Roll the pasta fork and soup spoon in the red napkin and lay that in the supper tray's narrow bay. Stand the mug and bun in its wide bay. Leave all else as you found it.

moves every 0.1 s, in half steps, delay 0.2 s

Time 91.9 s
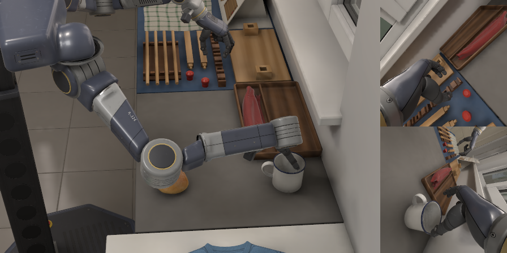C540 R561763541542588521464495593096t515488623i524605624m507606625r490540566l479539560e479720484 L515758662500600501401500511050t515485624i524421625m506421625r490460566l479461560e419729692

hold
L498498502
hold
hold
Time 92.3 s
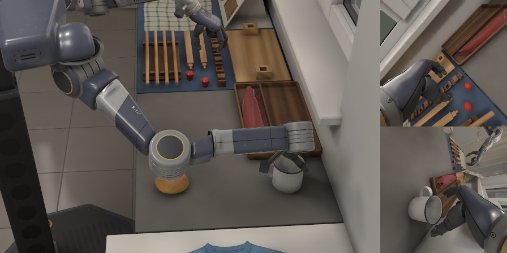C540 R562763538543587526448500586096t515488623i524605624m507606625r490540566l479539560e483717487 L511756665500600501401500510050t515485624i524421625m506421625r490460566l479461560e415729693

R496498500
hold
hold
hold
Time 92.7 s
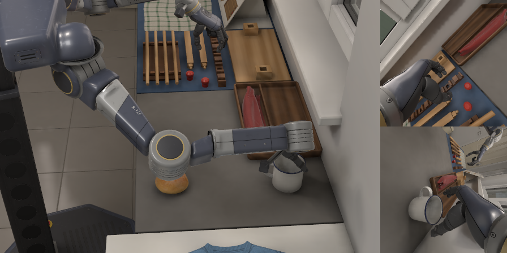C540 R562763538543587526449500586096t515488623i524605624m507606625r490540566l479539560e483717486 L511756665500600501401500511050t515485624i524421625m506421625r490460566l479461560e415729693

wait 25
R498506500
R498514498
R496524498
R496532498
R498534500
